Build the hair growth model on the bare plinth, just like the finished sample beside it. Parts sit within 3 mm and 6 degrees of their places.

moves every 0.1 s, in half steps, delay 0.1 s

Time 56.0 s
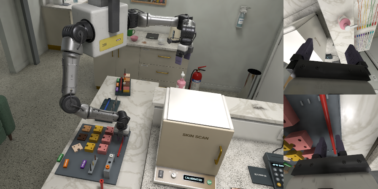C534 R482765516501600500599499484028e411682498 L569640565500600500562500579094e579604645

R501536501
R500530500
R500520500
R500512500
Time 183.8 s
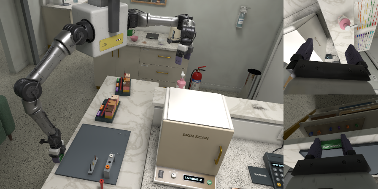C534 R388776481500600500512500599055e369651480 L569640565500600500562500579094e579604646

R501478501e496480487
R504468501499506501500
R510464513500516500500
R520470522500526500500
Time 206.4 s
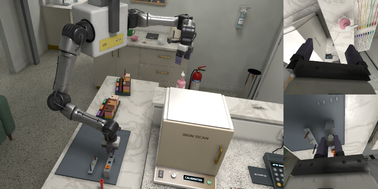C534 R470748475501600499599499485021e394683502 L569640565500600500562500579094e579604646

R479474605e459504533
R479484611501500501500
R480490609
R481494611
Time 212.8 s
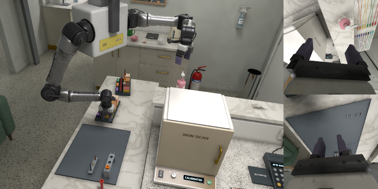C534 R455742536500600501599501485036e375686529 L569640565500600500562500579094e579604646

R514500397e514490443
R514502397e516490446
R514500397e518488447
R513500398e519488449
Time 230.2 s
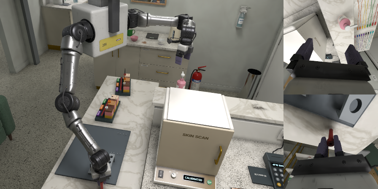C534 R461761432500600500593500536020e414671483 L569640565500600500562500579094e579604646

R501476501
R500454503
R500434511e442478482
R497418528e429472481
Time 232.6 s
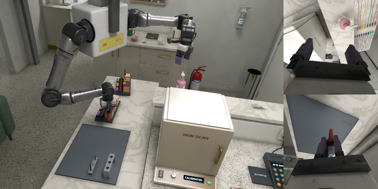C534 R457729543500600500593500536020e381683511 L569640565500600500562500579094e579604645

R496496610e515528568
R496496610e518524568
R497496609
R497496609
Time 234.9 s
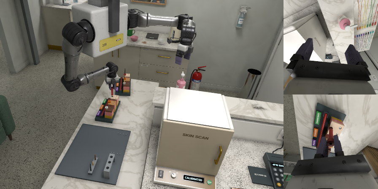C534 R454735622500600501593500537020e393691568 L569640565500600500562500579094e579604646

R499512499
R500516500497500500500
R500518500
R500526500
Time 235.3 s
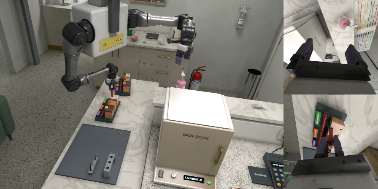C534 R454738622499600499593501537020e394691568 L569640565500600500562500579094e579604646

R500536500
R500544500e510504493
R500548500e511504494
R499544499e508502497
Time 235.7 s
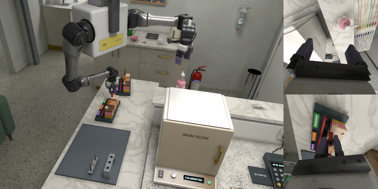C534 R454746622500600499593501537020e395692567 L569640565500600500562500579094e579604645

R499534501e507502499
R500522500
R500514500
hold
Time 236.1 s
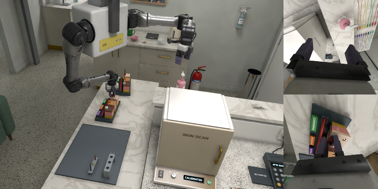C534 R454753622500600500593501537020e396692567 L569640565500600500562500579094e579604645

hold
hold
hold
hold
R500500500500500500512
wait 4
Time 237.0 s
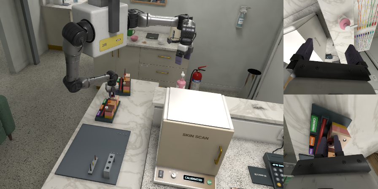C534 R454753622500600499593501537024e396692567 L569640565500600500562500579094e579604645

hold
hold
hold
R500490500
R500480497
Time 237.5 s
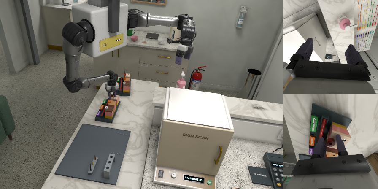C534 R454753622500600499593501537032e396692567 L569640565500600500562500579094e579604645

R498466484500502500500
R498458465500506500500
R495466434499508501500e474502455
R492480408499510501500e471502435
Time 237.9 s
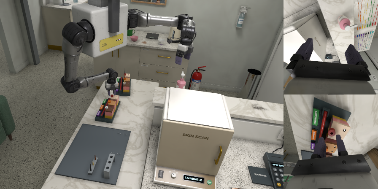C534 R454745617499600500594501534032e393692565 L569640565500600500562500579094e579604646

R493492395500510500500
R493500393500510500490
R493506393499510499500
R493506393499510499500e474492427
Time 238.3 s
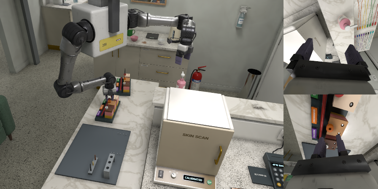C534 R452744594499600500596501527032e386692550 L569640565500600500562500579094e579604646

R492506394500512500500e475488425
R493506393500512500500e477484430
R493506395500510500500e477480432
R493508395500510500500e478478434
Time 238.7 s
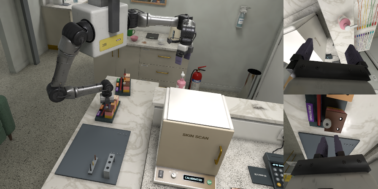C534 R451745570500600500598501518022e380689534 L569640565500600500562500579094e579604646

R492508394500510500500e479476435
R493506393499510499500e481474437
R493506395499510499500e484472439
R493506395500510500500
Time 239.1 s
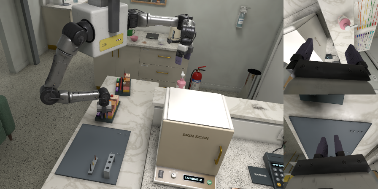C534 R449747544500600500600500510022e375682516 L569640565500600500562500579094e579604646

R493506393499512501500
R493506393499512501500
R492508397500510500500
R492506394500510500500
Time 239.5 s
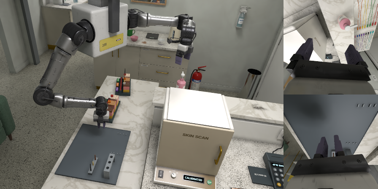C534 R448748521500600500600500501022e372675505 L569640565500600500562500579094e579604646

R493506393500510500500e498468451
R493506395500510500500e501468453
R492508397500510500500
R492512400500510500500
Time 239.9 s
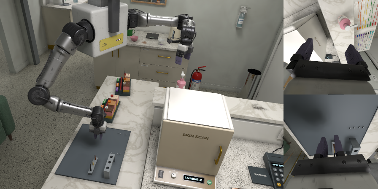C534 R446749500499600500600501494022e372670497 L569640565500600500562500579094e579604646

R495518408499510499500
R495520422499508499500
R495526442500506500500
R497528460500506500500
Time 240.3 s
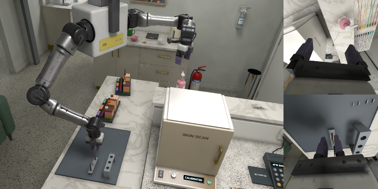C534 R445754480500600500599500487022e375668492 L569640565500600500562500579094e579604646

R500524480
R499516493
R499508499
hold
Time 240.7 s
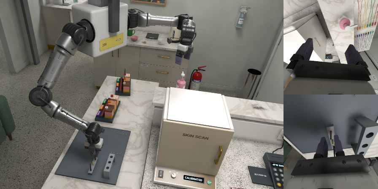C534 R445758477500600500599500485022e377669492 L569640565500600500562500579094e579604646

R500500500
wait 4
R500510500499502501500
R500524500497502503500
R500536503
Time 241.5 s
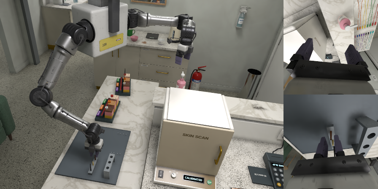C534 R445761477499600499599501485022e378671493 L569640565500600500562500579094e579604645

R500542500
R501534499
R500520500
R500508500
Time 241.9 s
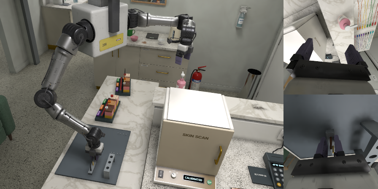C534 R445767477499600499599501485022e381674495 L569640565500600500562500579094e579604646

hold
R500500500
R500500500500500500478
hold
R500500500
hold
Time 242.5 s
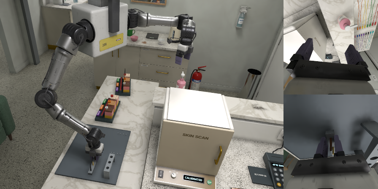C534 R445768477499600499599501485022e381674496 L569640565500600500562500579094e579604646

hold
hold
hold
hold
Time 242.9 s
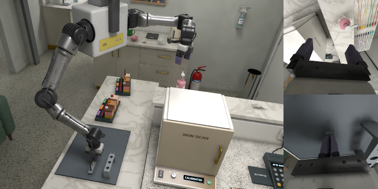C534 R445768477499600499599501485005e381674496 L569640565500600500562500579094e579604646

hold
hold
R500490500
R499478501
R500462506
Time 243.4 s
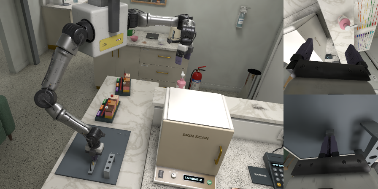C534 R445766477499600498599501485005e380673495 L569640565500600500562500579094e579604646

R502448518e476478485
R502446549500500500500e470480493
R504454576
R507466596
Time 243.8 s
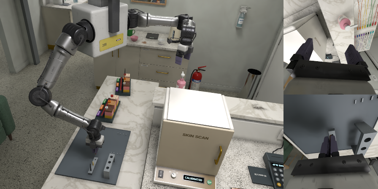C534 R445756484499600498599501485005e376670494 L569640565500600500562500579094e579604646

R507474602
R505478603
R505482603
R507482602
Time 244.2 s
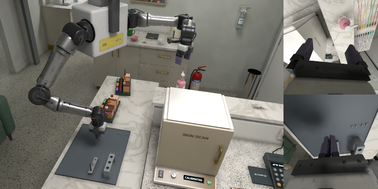C534 R446750507499600498599501485005e371672500 L569640565500600500562500579094e579604646

R507482602e499524541
R507484602501500499500e503524542
R507484602
R505482603
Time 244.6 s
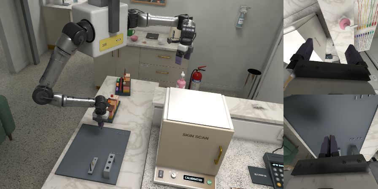C534 R448746529500600498599500485005e371677510 L569640565500600500562500579094e579604645

R505482603
R505484603
R505484603e513524561
R507482602
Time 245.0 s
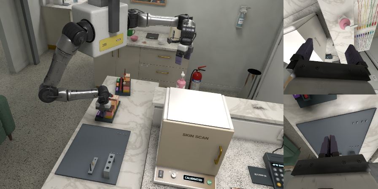C534 R449742555500600499599500485005e373684527 L569640565500600500562500579094e579604645

R508482600503500500500
R505482603
R504484602e516512569
R505486600e521510568
